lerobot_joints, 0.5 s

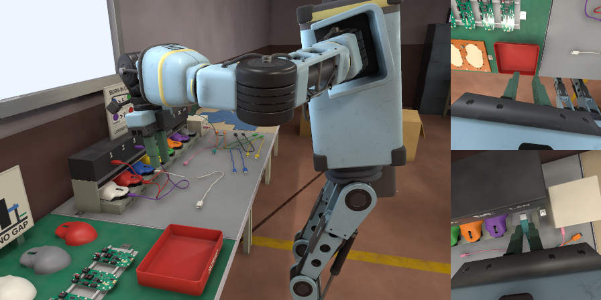R joints 66 43 -52 71 55 -70 21, 625 -382 151, 41 0 -91, 0 -100 0, 14. L joints 81 70 -68 99 87 -102 19, 406 443 247, -14 2 -99, -17 -99 0, 28. Torso joints 507. Base. Camera 83 1078 526, 24 -91 -35, -97 -25 -1
{"right_j1.pos": 65.9, "right_j2.pos": 42.5, "right_j3.pos": -52.4, "right_j4.pos": 70.9, "right_j5.pos": 54.5, "right_j6.pos": -70.1, "right_j7.pos": 20.5, "right_grip.pos": 12, "left_j1.pos": 80.9, "left_j2.pos": 69.9, "left_j3.pos": -68.5, "left_j4.pos": 99.1, "left_j5.pos": 86.9, "left_j6.pos": -102.2, "left_j7.pos": 18.5, "left_grip.pos": 25, "t1.pos": 506.8, "forward.pos": 0.0, "left.pos": 0.0, "turn_left.pos": 0.0}

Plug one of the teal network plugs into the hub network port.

{"right_j1.pos": 68.8, "right_j2.pos": 37.7, "right_j3.pos": -52.6, "right_j4.pos": 61.3, "right_j5.pos": 54.4, "right_j6.pos": -68.4, "right_j7.pos": 16.1, "right_grip.pos": 0, "left_j1.pos": 80.9, "left_j2.pos": 69.5, "left_j3.pos": -68.5, "left_j4.pos": 98.6, "left_j5.pos": 86.8, "left_j6.pos": -102.3, "left_j7.pos": 18.3, "left_grip.pos": 25, "t1.pos": 506.8, "forward.pos": 0.1, "left.pos": 0.0, "turn_left.pos": 0.0}
